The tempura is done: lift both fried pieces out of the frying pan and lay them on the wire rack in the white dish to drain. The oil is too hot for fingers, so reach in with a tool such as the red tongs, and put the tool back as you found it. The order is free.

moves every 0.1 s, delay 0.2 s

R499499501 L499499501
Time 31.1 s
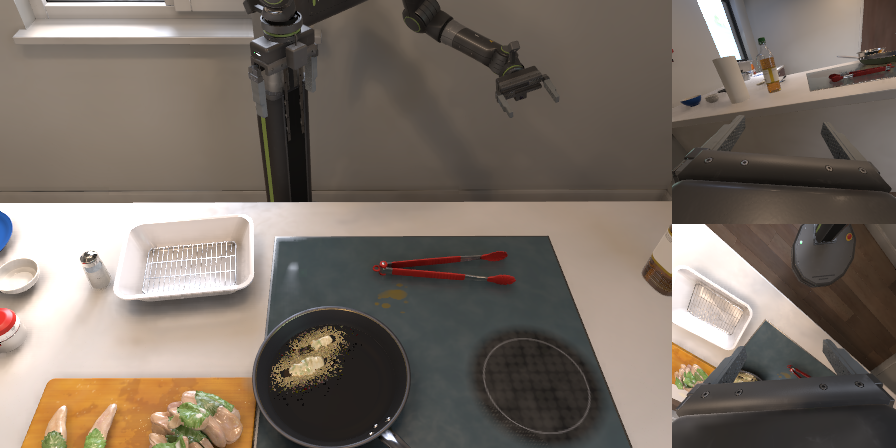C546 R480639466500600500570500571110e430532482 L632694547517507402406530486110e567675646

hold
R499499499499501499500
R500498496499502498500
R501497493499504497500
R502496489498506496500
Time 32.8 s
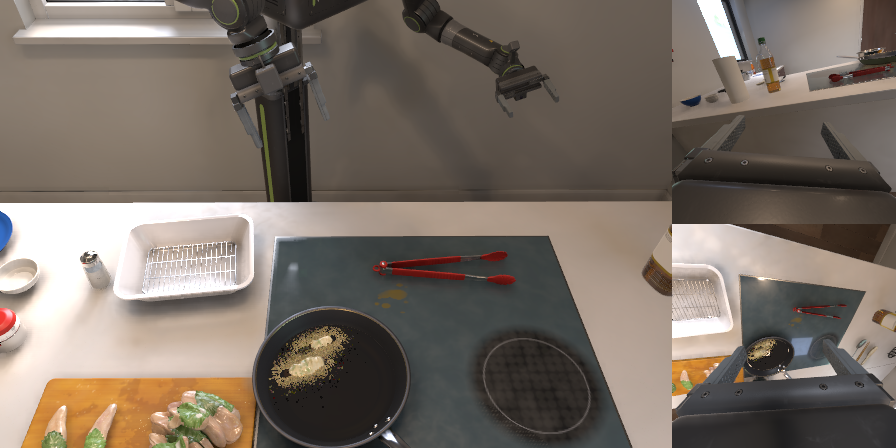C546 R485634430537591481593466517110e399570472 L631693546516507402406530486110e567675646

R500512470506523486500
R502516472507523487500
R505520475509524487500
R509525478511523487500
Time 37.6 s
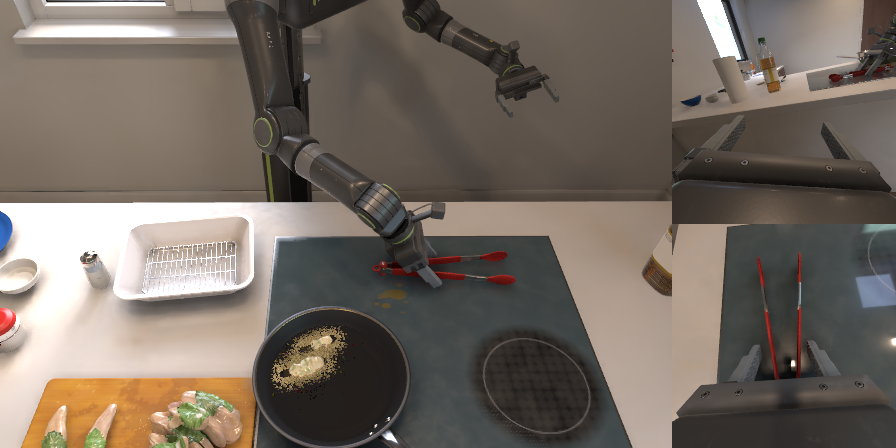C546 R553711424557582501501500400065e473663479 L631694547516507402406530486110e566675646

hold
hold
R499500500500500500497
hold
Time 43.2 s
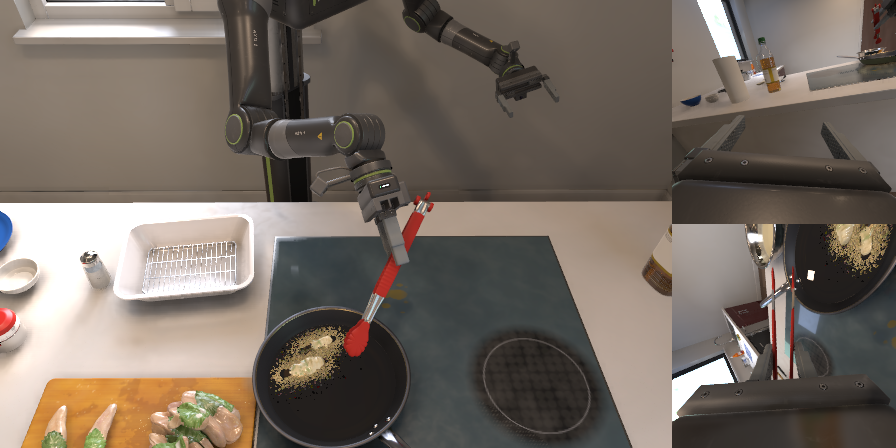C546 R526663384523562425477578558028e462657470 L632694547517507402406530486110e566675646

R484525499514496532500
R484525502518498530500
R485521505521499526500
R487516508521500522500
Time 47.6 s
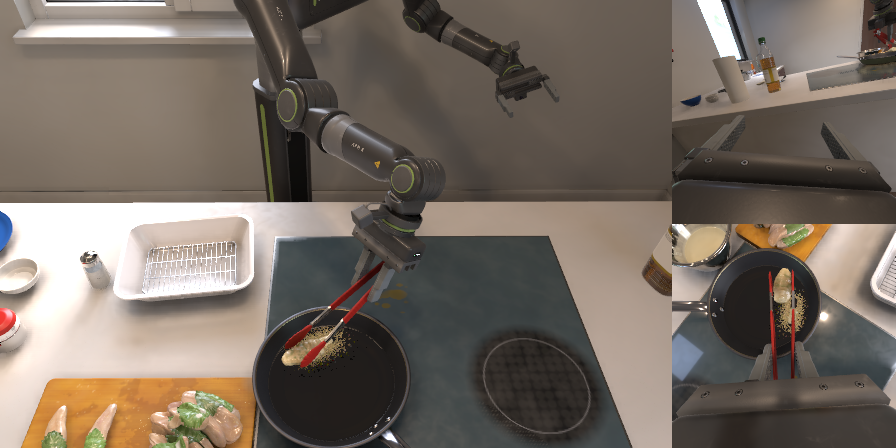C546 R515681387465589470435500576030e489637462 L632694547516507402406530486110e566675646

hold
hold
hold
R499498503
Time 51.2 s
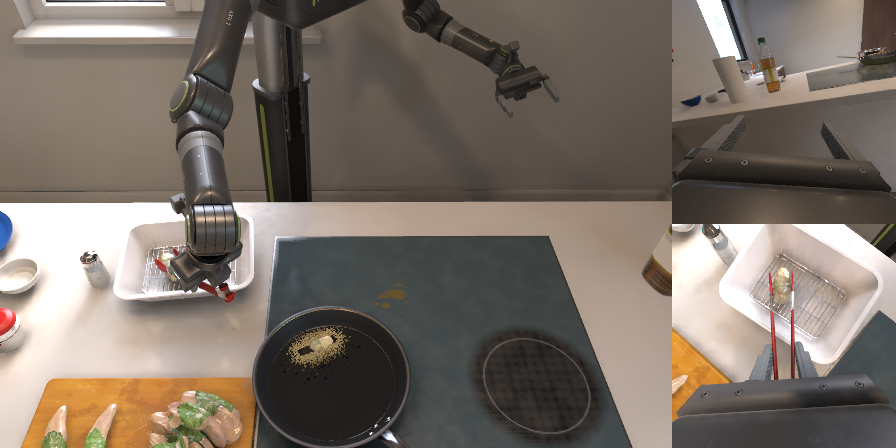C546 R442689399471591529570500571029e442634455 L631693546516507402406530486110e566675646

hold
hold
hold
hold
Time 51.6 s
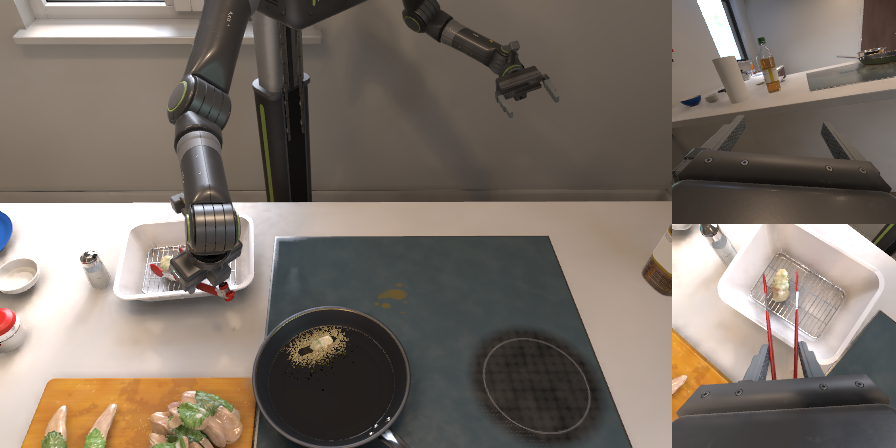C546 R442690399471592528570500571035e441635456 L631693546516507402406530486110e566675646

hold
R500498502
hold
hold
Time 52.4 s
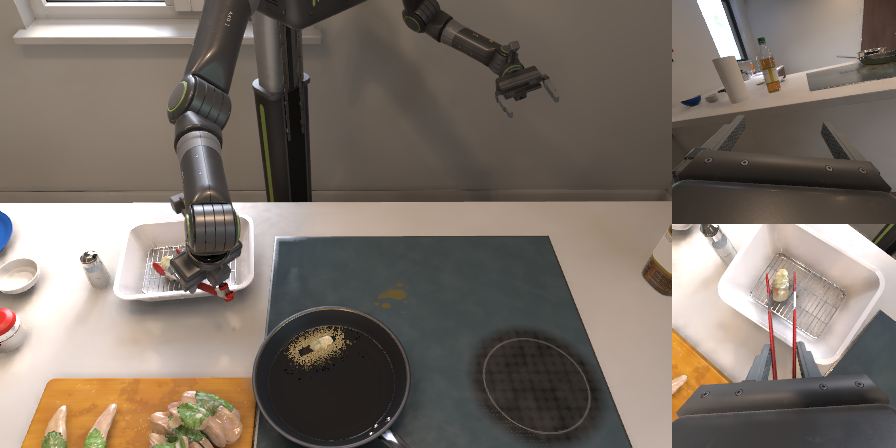C546 R442690399471592528570500571035e441635455 L631693546516507402406530486110e566675646

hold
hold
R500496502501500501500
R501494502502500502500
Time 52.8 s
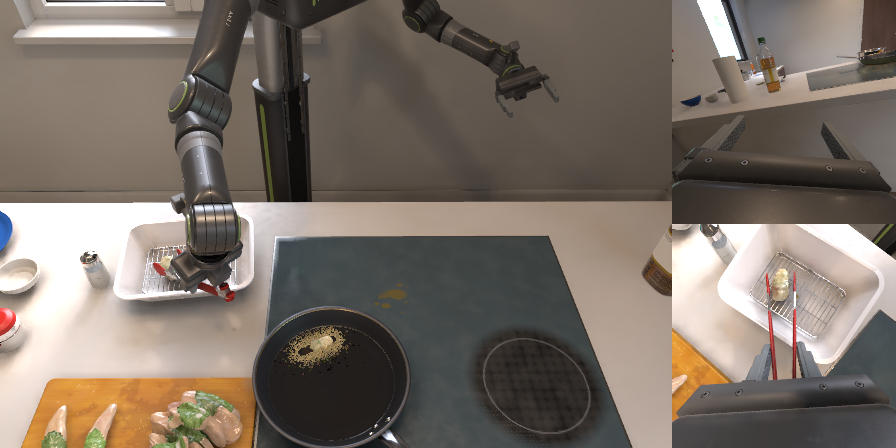C546 R443689399471592528570500571035e441635455 L631693546517507402406530486110e566675646

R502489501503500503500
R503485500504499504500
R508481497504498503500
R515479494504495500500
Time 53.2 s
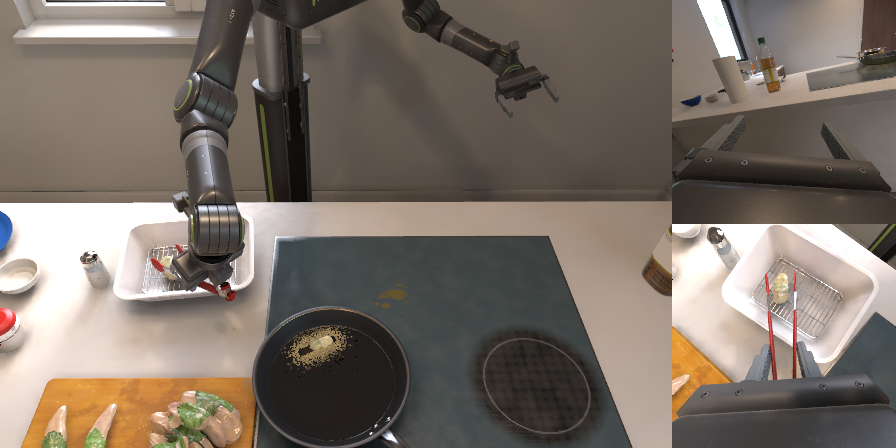C546 R443686399468589532570500571039e446631453 L631693546517507402406530486110e566675646

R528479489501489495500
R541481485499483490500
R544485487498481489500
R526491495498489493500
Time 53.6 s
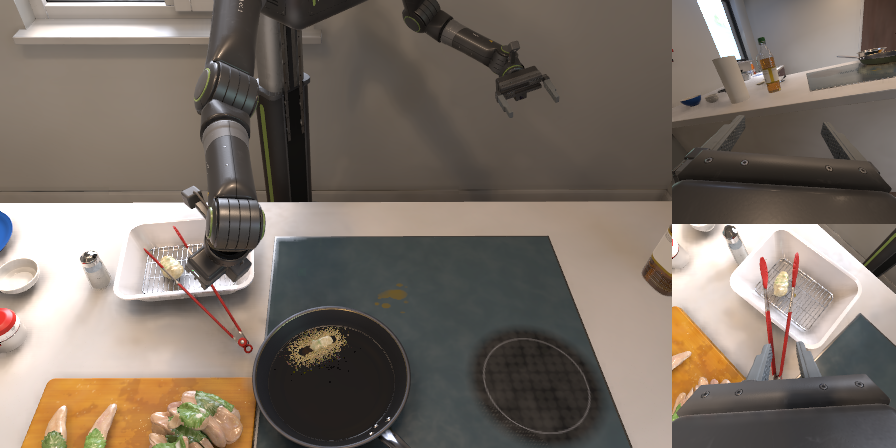C546 R455677393469590529557493582034e459622449 L631693546517507402406530486110e566675646

hold
R497499503
R498499503500500500520
R498501503499501500500
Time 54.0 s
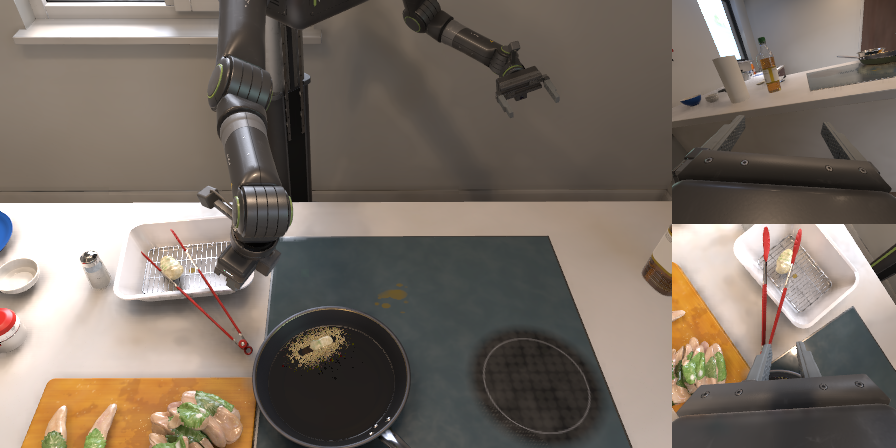C546 R462675391472593525549491587034e461622449 L631693547516507402406530486110e566675646

R496505503498503499500
R489511504497506498500
R483518505495508497500
R478524505494511495500
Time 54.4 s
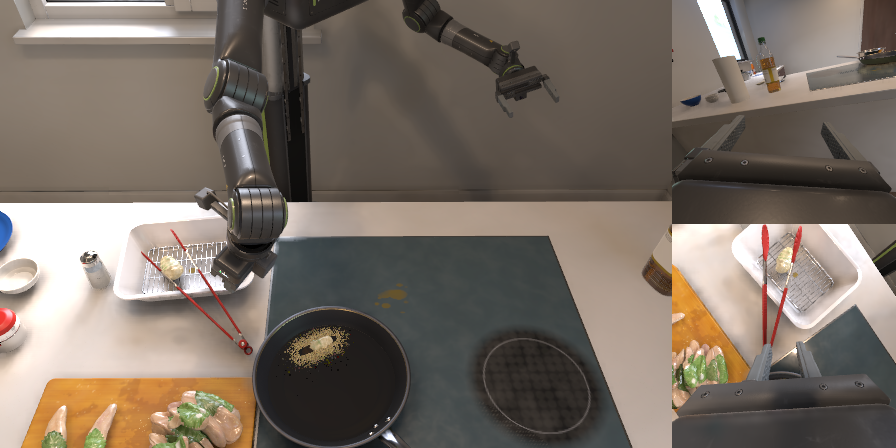C546 R459680391475594523554494584053e457624450 L632694547516507402406530486110e566675646

R476526504493512495500
R479526504494511496500
R484524504495509496500
R491521503496506497500
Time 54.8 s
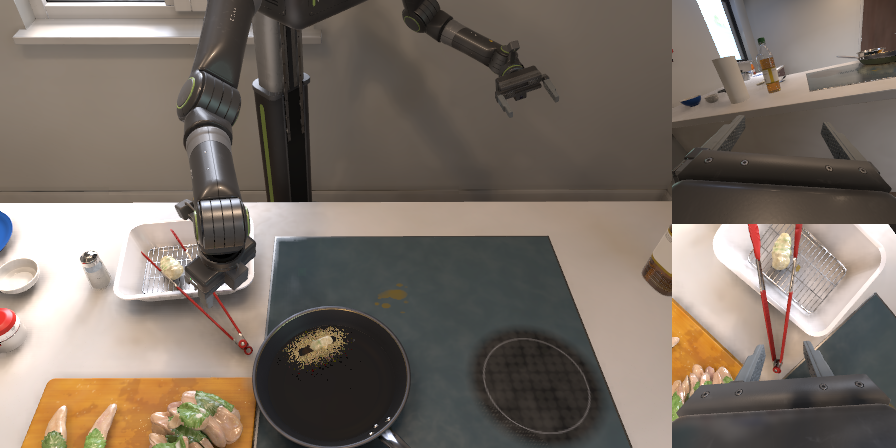C546 R449692392485597518567497574054e444632454 L631693547516507402406530486110e566675646

R495519502498503499500
R498517502
R500515502
R500512502
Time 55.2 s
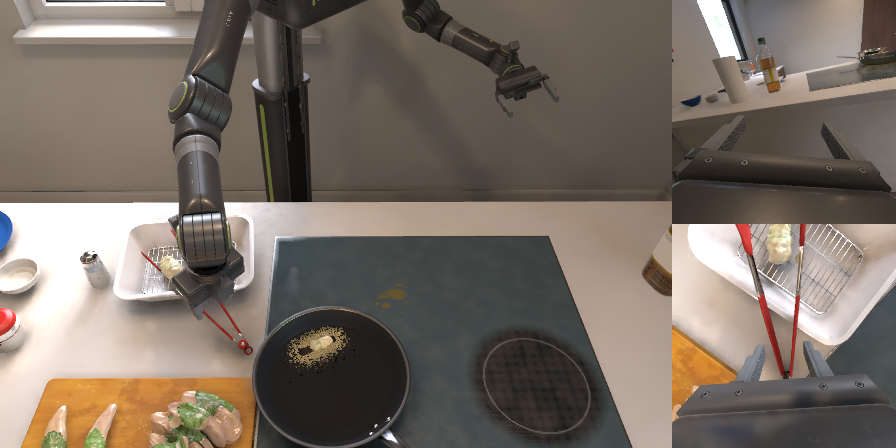C546 R447699392487598516570497571054e442635455 L631693546516507402406530486110e566675646

R499508502
R500504502
R501501502
hold
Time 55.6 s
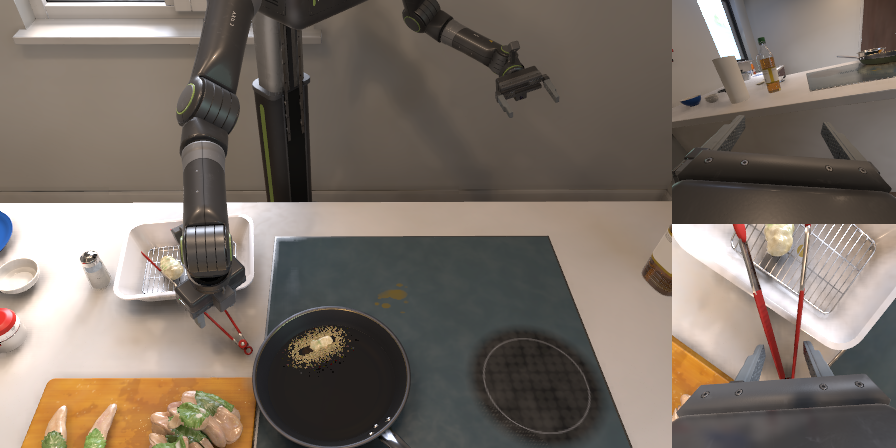C546 R447704392487598516570497571054e445635455 L631693546517507402406530486110e566675646

R500499503
R500499503500500500460
R500498503500500500460
R500498502499500500460
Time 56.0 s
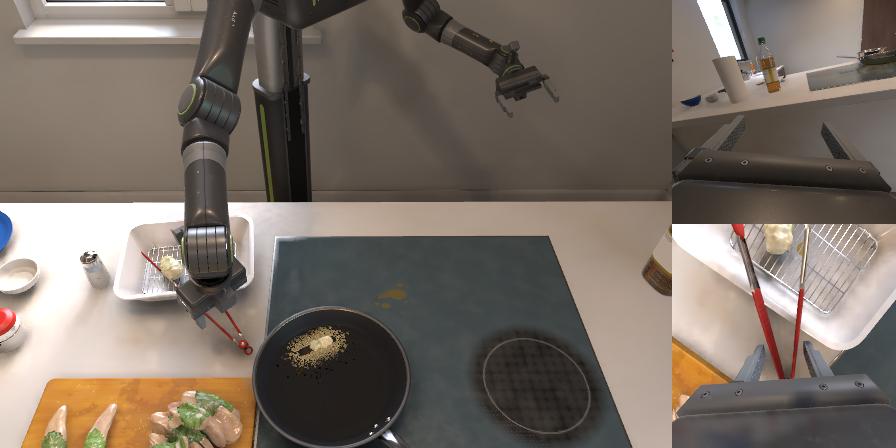C546 R447704392487598516570497571054e445635455 L631693546517507402406530486110e566675646

hold
R499498502500500500460
hold
hold
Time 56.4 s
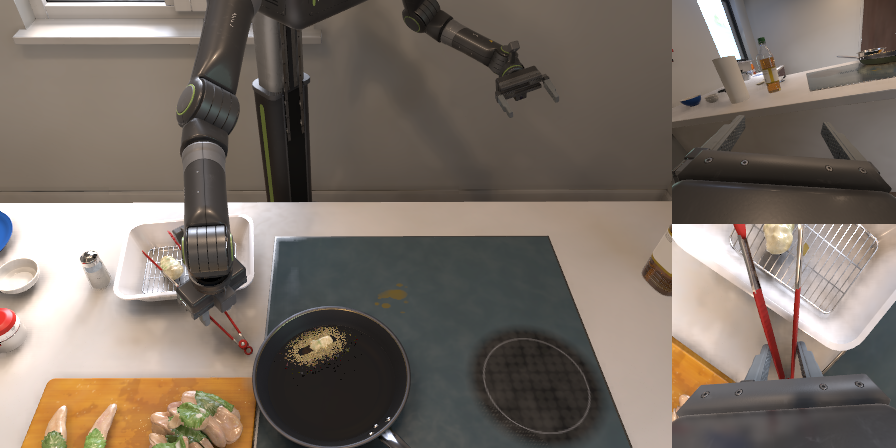C546 R447704392487598516570498572016e445636455 L631693546517507402406530486110e566675646

hold
hold
hold
R500499502500500500497
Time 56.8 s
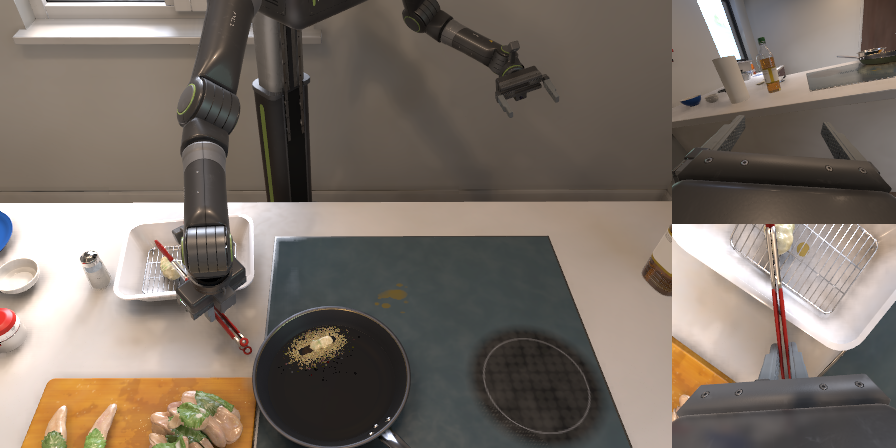C546 R447704392487598516570498572013e445635455 L631693546517507402406530486110e566675646

R500499502500500500497
R500498503500500500497
R500497502500500500497
R500494502500500500497
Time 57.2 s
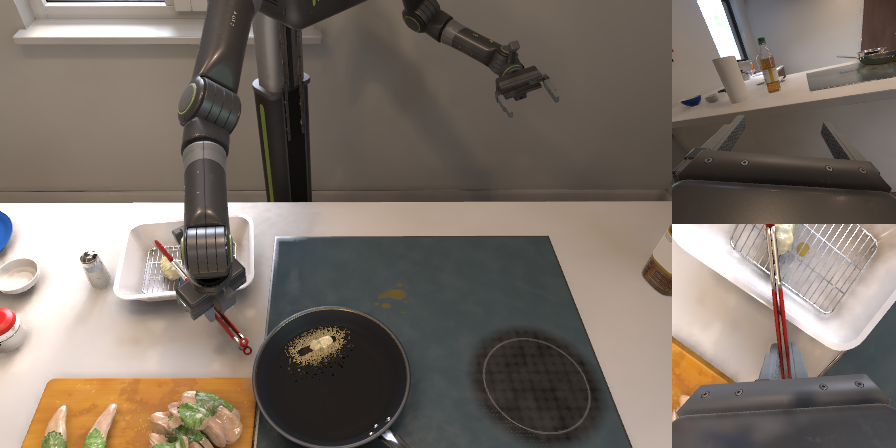C546 R447704392487598516570497572013e445635455 L631694546516507402406530486110e566675646

R500487502499500500497
R500482503499500500497
R499476503500500500506
R499471502
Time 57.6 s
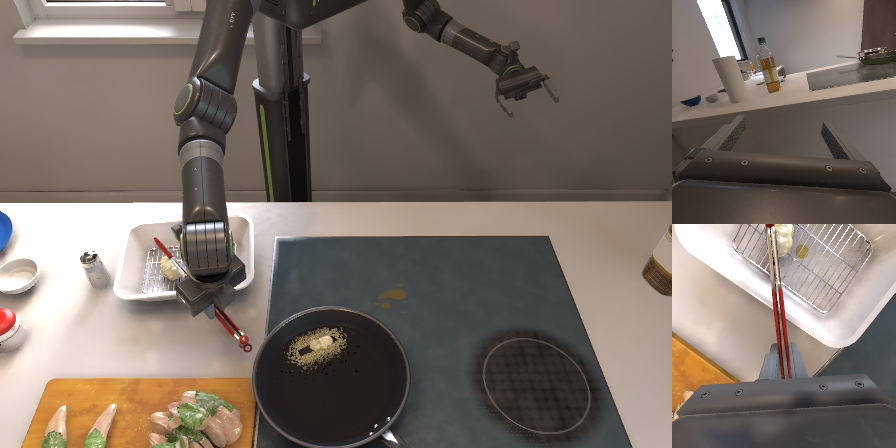C546 R448700392487598515570498572013e442636456 L631693546516507402406530486110e566675646

R500472502
R500476502
R500484503
R500490502
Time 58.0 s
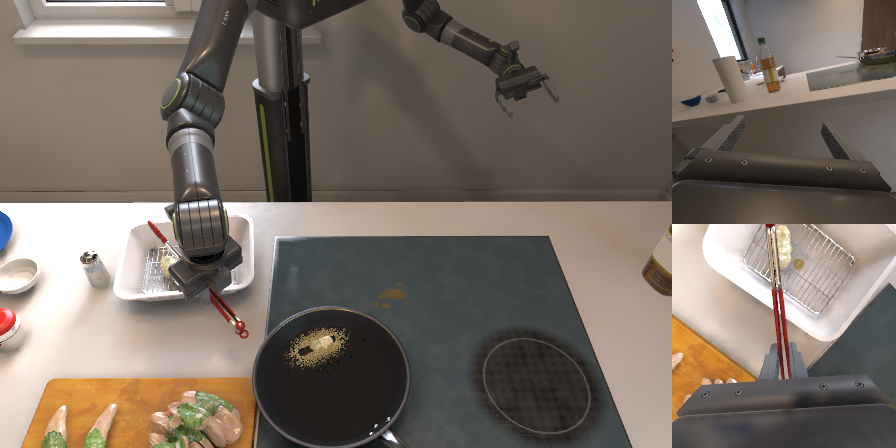C546 R447689392487598515570498572013e437633455 L631693546516507402406530486110e566675646

R500495502
R500497502
hold
hold
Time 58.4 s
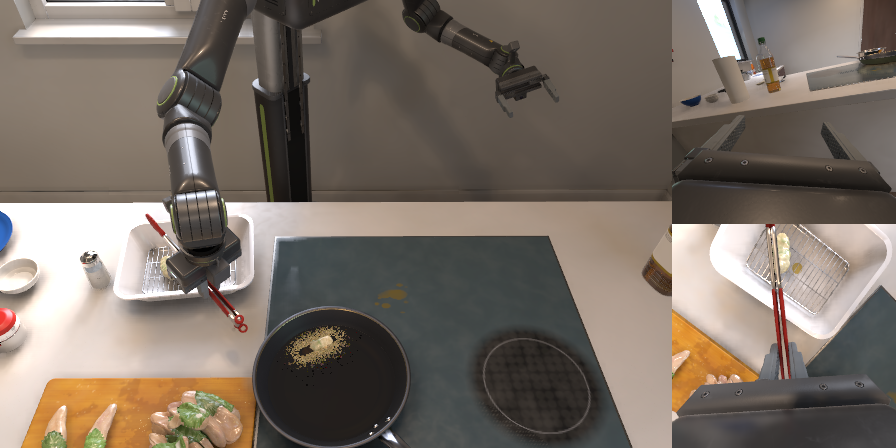C546 R447687392487598516570497572013e437632455 L631693546516507402406530486110e566675646

R503498504500499500500
R508497505500497500500
R517496508499494499500
R526494512498491498500
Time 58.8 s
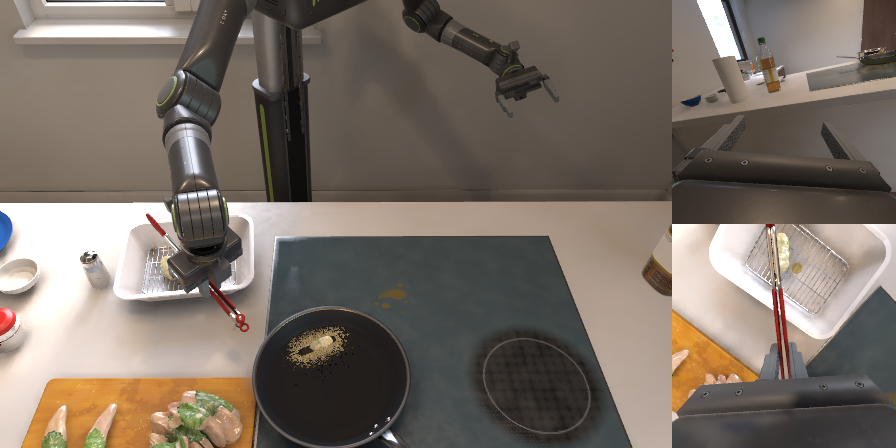C546 R449687393487598515568497573013e437633456 L631693546516507402406530486110e566675646

R535494517498487498500
R542496520498484497500
R546498520497482496500
R548499520498482496500
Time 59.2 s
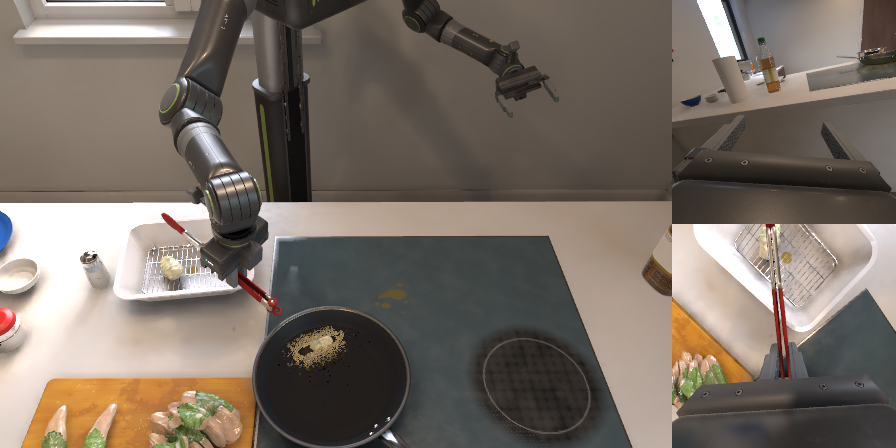C546 R464685399488599509553498585013e437639459 L631693546517507402406530486110e566675646

R548501521498482496500
R548502521498482495500
R548502521499482495500
R549502521499482496500
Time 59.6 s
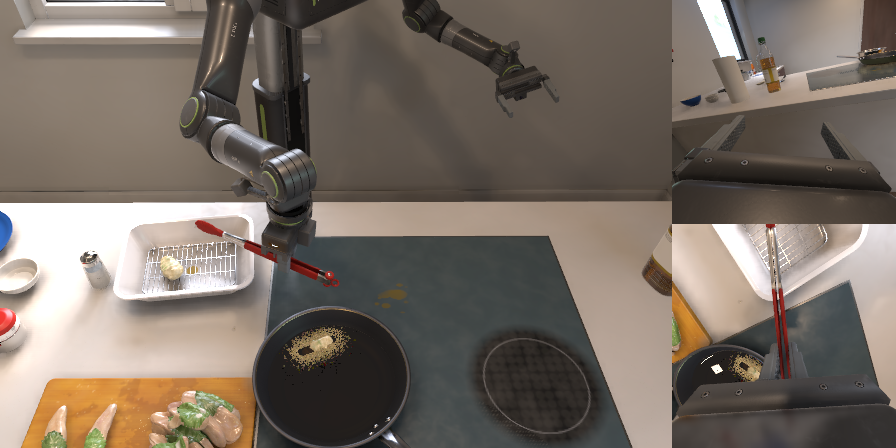C546 R488686409494600503523499597013e445648462 L631694546517507402406530486110e566675646

R548503521499483496500
R547504521500483495500
R548505521500482495500
R547506522500482495500
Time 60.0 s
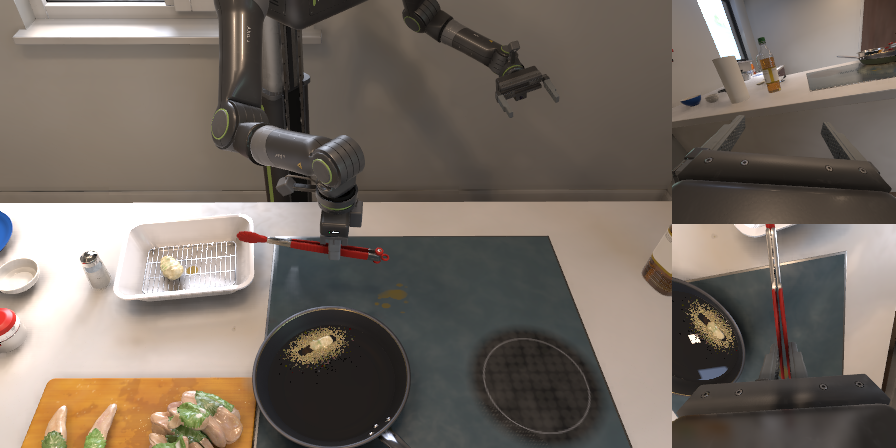C546 R508688417500600501499499600013e459654467 L632694547517507402406530486110e566675646

R547506522500482495500
R547507521500482495500
R545510520501483496500
R542512519501484496500
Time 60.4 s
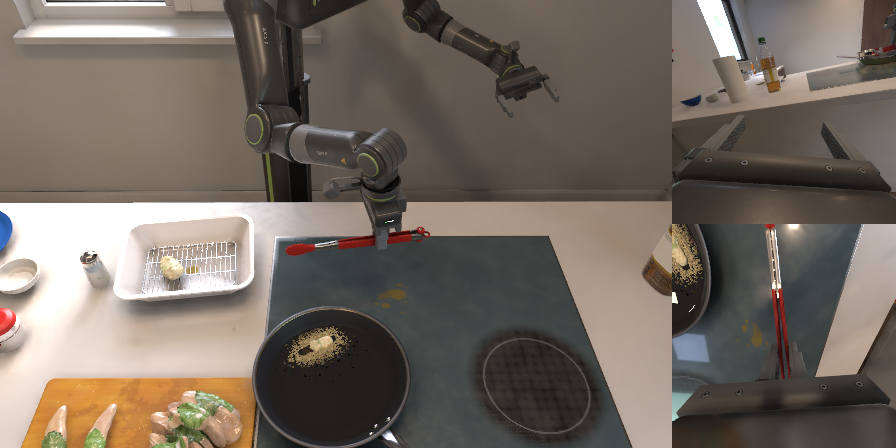C546 R529691426507600502471500596013e474658473 L632694547517507402406530486110e566675646

R534514516501487496500
R525517513501490497500
R515520508500494499500
R507521504
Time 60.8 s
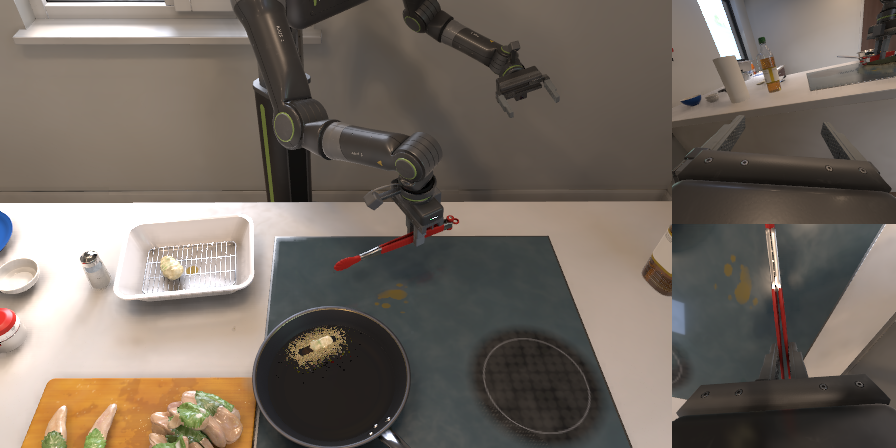C546 R545699433511599507452500588013e486658478 L632694547517507402406530486110e566675646

R501520502500499499500
R499518501
R498515501
R498511501
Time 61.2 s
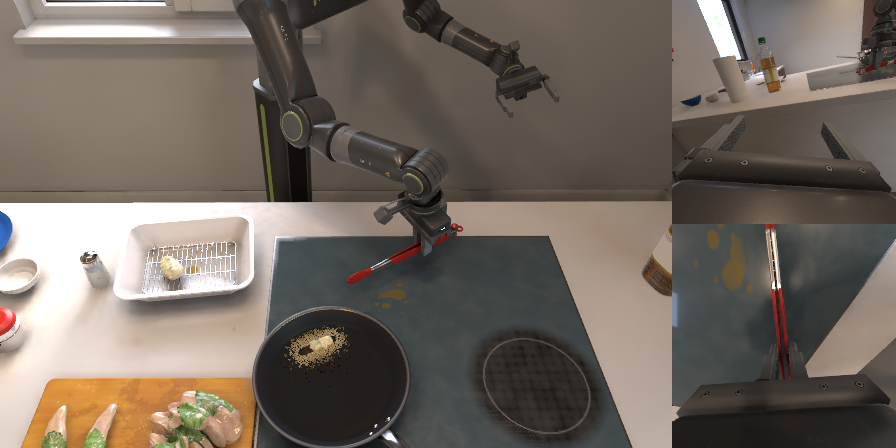C546 R547708434512599507449500586013e487659480 L632694547516507402406530486110e566675646

R498506500
R499503500499500500540
R499501500499500500540
R499500501500500500540
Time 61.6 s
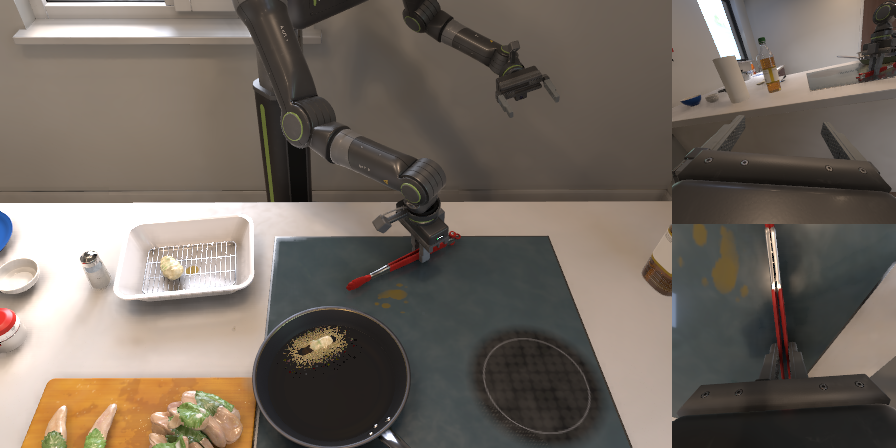C546 R547712434511599506449501586013e488659481 L632694547516507402406530486110e566675646

R499500501501500500540
R499500501500500500540
R498499500500500500538
R498499500
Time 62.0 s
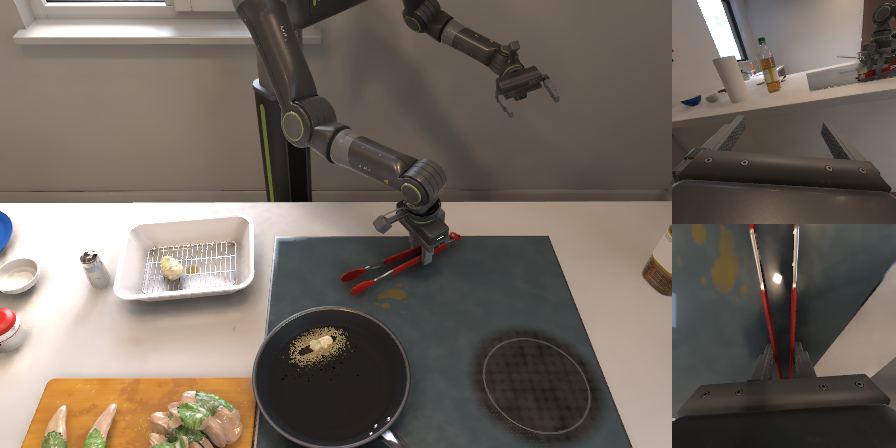C546 R547712434511599506449500586041e488659481 L632694547516507402406530486110e566675646

hold
hold
hold
hold
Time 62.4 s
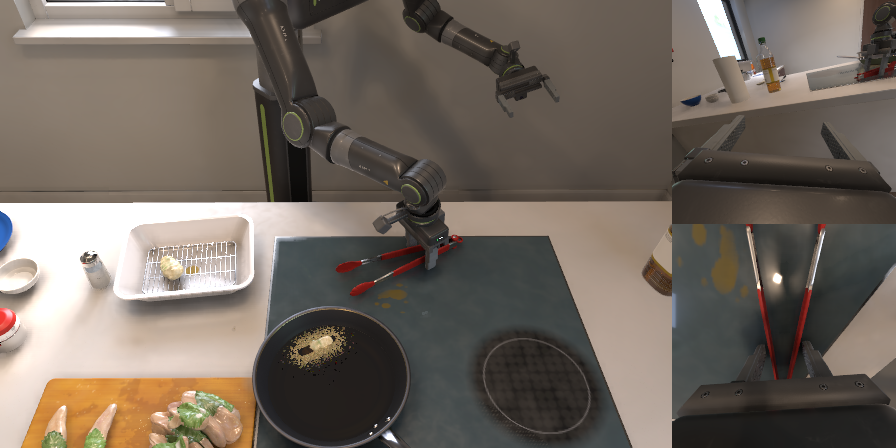C546 R547712434511599507449500586064e488659481 L632694547516507402406530486110e566675646

hold
hold
R498499500498500502500
R497498500497500504500
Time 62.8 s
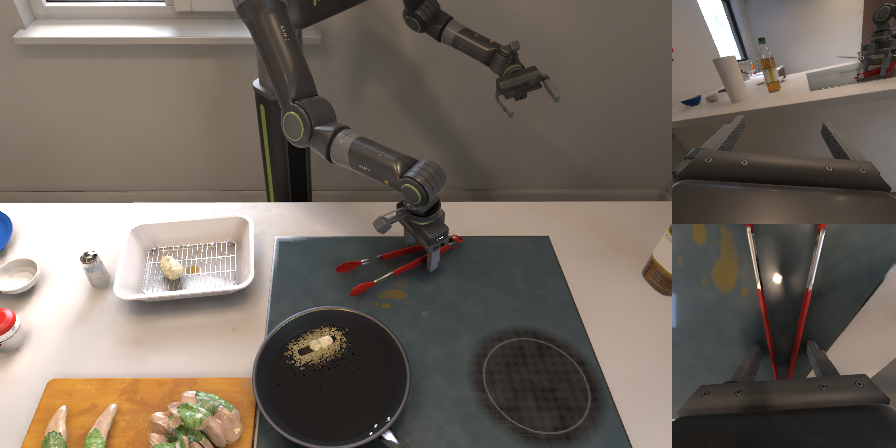C546 R547712434511599506449500586064e488659481 L632694547516507402406530486110e566675646

R496497499495500508500
R494496498492500514500
R493495498489500518500
R492493497488500520500
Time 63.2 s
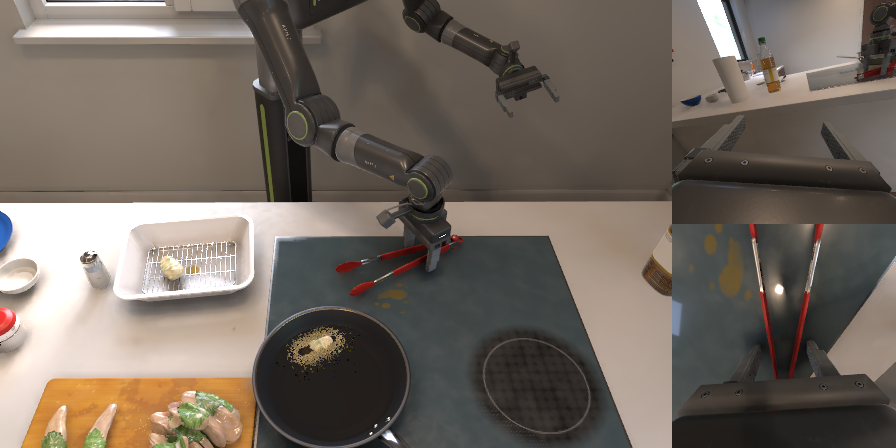C546 R546711433498600499449500586064e492659483 L632694547517507402406530486110e566675646

R491493496487500522500
R492492496487500521500
R492492497489500519500
R493492498491500516500
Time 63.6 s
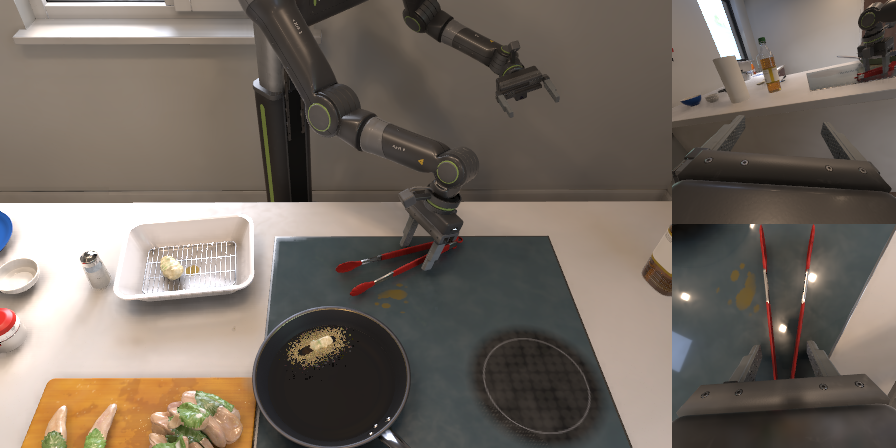C546 R543708431467592480449500586064e503655487 L632694547517507402406530486110e566675646

R495494498493500511500
R496497499496500506500
hold
hold
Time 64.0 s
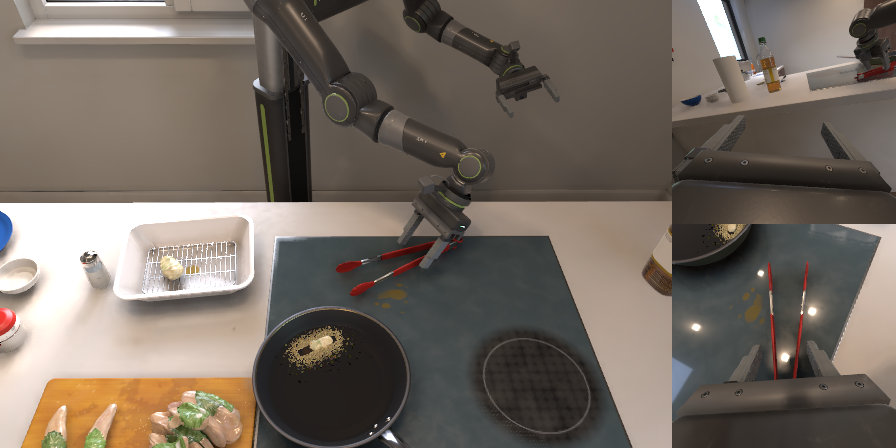C546 R541706430451582471449500586064e509651489 L632694547517507402406530486110e566675646

hold
hold
hold
R496499500
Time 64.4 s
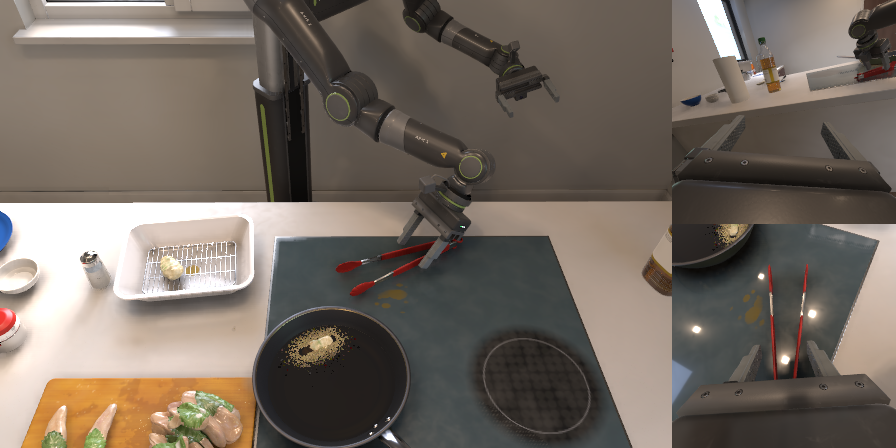C546 R541706430451582471449500586064e509651489 L632694547516507402406530486110e566675646

R496500499
hold
hold
hold
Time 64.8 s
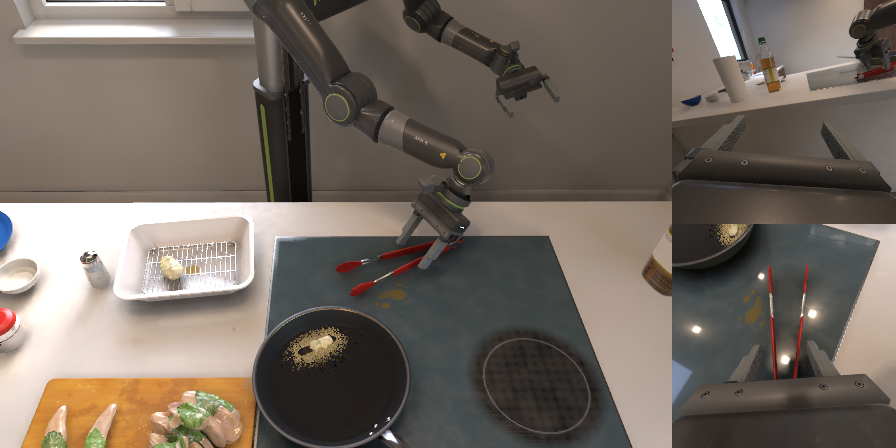C546 R541707430451582471449500586064e509651489 L632694547516507402406530486110e566675646

hold
R498500501500501500500
R499503501500502499500
R500505501500502499500
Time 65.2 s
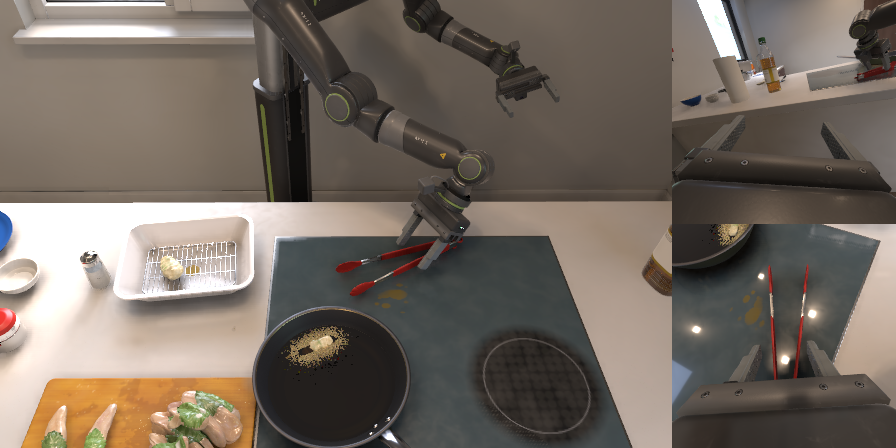C546 R541707430450582471450500587064e509651489 L632694547516507402406530486110e566675646

R500506502501503499500
R499506502501503498500
R498505502500503498500
R497504502501503499500
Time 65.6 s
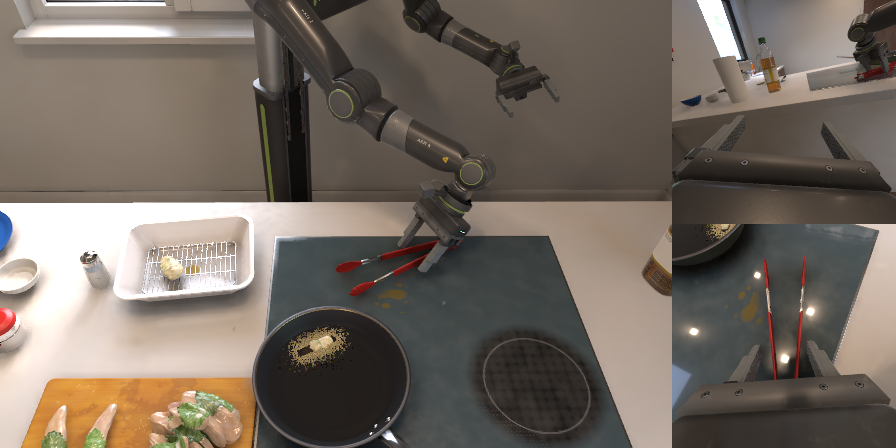C546 R542710430451583474454501589064e510648487 L632694547516507402406530486110e566675646

R498502502
hold
hold
R498499501500500500465
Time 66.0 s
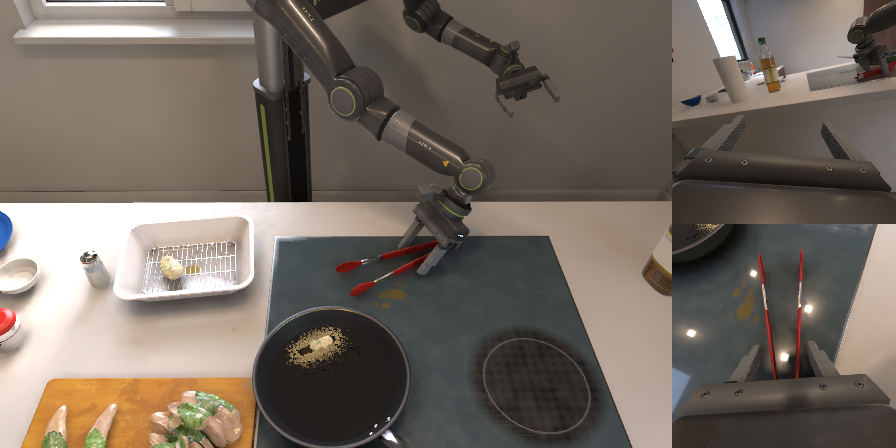C546 R542711431451584476456500590065e511646487 L632694547516507402406530486110e566675646

hold
hold
hold
hold
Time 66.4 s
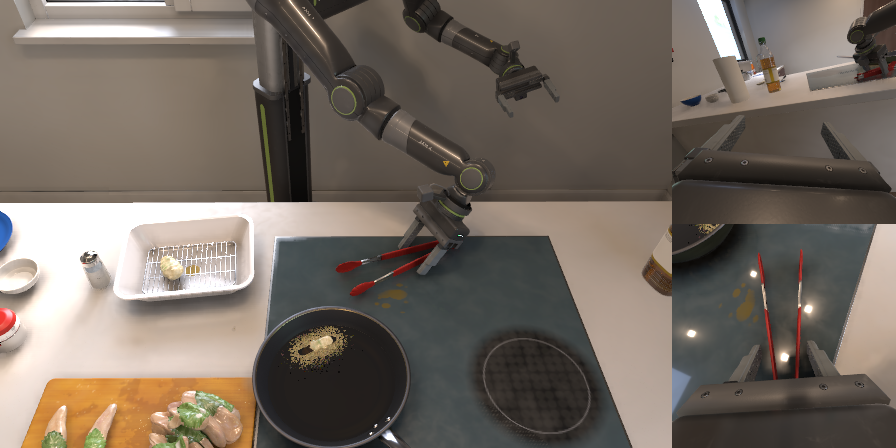C546 R542711431451583476456500590059e512646486 L632694547516507402406530486110e566675646

hold
R497499501500500500497
hold
hold
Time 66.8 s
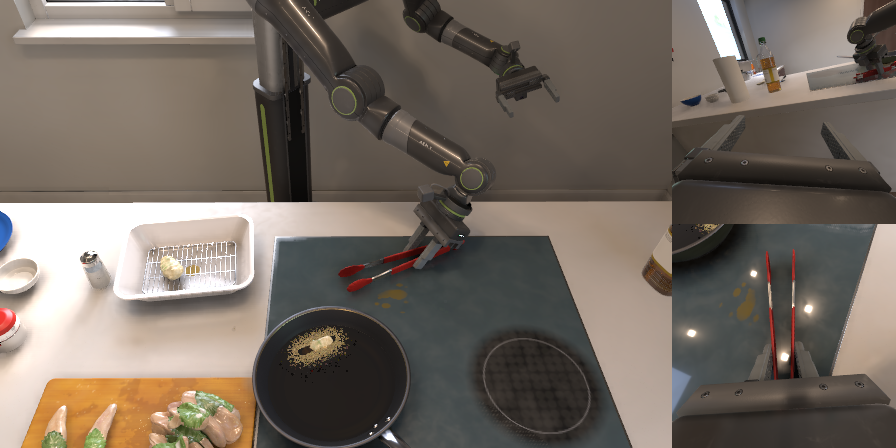C546 R542711430451583476456500590029e512646486 L632694547516507402406530486110e566675646

R497497501
R497494501499500501500
R497487501498501503500
R497481501498501505500
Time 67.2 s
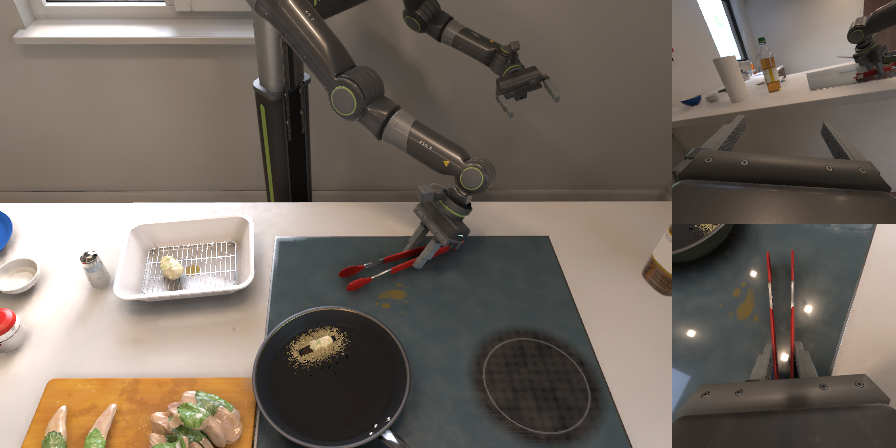C546 R542710430449583475456500590029e512646487 L632694547516507402406530486110e566675646

R497474501497501507500
R497470501496501508500
R497471501496501508500
R497474501496501507500
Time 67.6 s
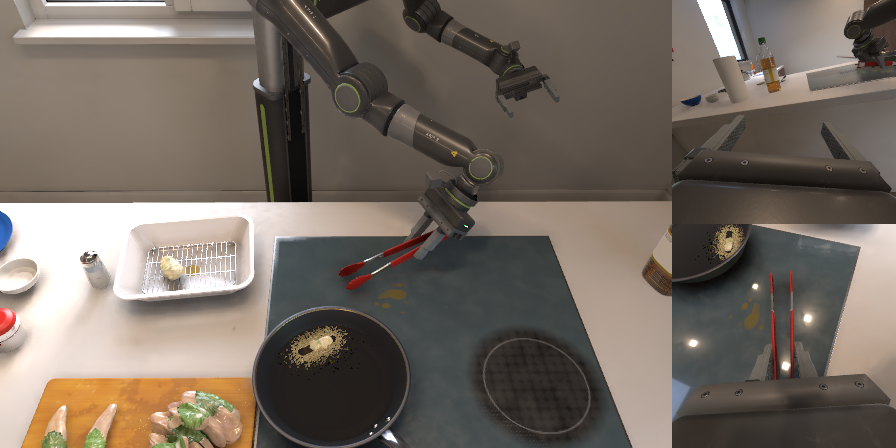C546 R541700430442577473457500590029e514644487 L632694547516507402406530486110e566675646

R497482501498501505500
R497490501499500503500
R497495500499500501500
R497498501
